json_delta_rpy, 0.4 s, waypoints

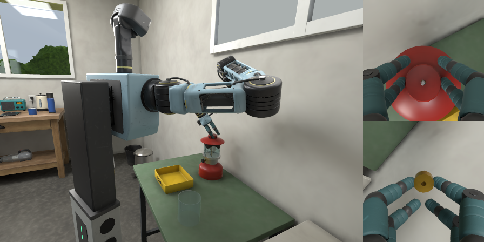R 478 -305 470, 56 -10 -82, 76 45 47, 21, tips 18 -18 131, 19 19 131, -19 10 129, -19 -12 129. L 583 -106 277, 37 -46 -81, -77 -63 0, 37, tips 19 27 131, 19 -26 131, -19 -33 131, -19 33 131. Base. Camera -348 -670 600, 72 65 -23, 67 -74 2

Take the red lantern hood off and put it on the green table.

{"right": {"position": {"x": 0.1, "y": 0.0, "z": 0.1}, "grip": 0.06, "thumb": {"thumb_x": 0.0, "thumb_y": 3.4, "thumb_z": -1.0}, "index": {"index_x": -1.0, "index_y": -5.5, "index_z": -2.0}, "middle": {"middle_x": 0.0, "middle_y": 3.0, "middle_z": 0.4}, "ring": {"ring_x": 0.0, "ring_y": -2.7, "ring_z": 0.4}}, "left": {"position": {"x": 0.3, "y": -0.5, "z": 23.3}, "grip": 0.35, "thumb": {"thumb_x": 0.0, "thumb_y": 0.6, "thumb_z": 0.1}, "index": {"index_x": 0.0, "index_y": -1.8, "index_z": 0.3}, "middle": {"middle_x": 0.0, "middle_y": 11.9, "middle_z": -0.4}, "ring": {"ring_x": 0.0, "ring_y": -10.4, "ring_z": -0.5}}, "base": {"forward": 0.0, "left": -0.1, "turn_left": 0.0}}
